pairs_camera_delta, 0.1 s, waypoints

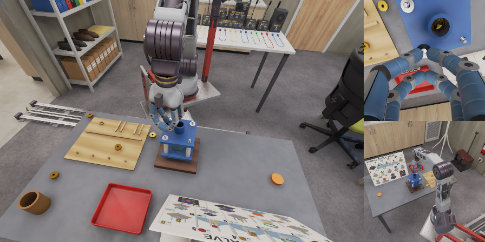R -49 8 526, -6 73 68, 92 31 -25, 4, tips 18 -9 147, 18 11 148, -18 7 146, -18 -5 146. Base. Camera 1422, 4 -68 -73

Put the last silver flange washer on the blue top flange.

position x=+45 y=+29 z=-16 rotation rx=+0.5 ry=+0.0 rz=-1.0 grip=-4 thumb thumb_x=+0 thumb_y=+11 thumb_z=-5 index index_x=+0 index_y=-16 index_z=-7 middle middle_x=+0 middle_y=-11 middle_z=-5 ring ring_x=+0 ring_y=+11 ring_z=-6 | base forward=+0 left=+0 turn_left=+0.0
